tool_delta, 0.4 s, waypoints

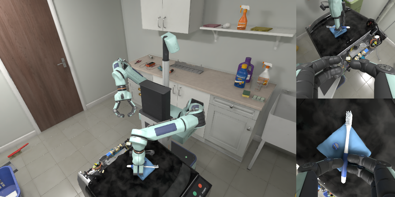R -110 868 610, -11 99 11, 2 11 -99, 8, tips 0 -17 158, 15 13 159, -15 14 160. L -189 692 873, 9 88 -46, -98 -1 -21, 20, tips 0 22 159, 15 -21 160, -15 -21 160. Camera 1869, -3 54 84, 100 6 0

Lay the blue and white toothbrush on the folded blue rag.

R500500500500500499518t500491500i500511500m500511500 L500500500500500500501t500500500i500500500m500500500
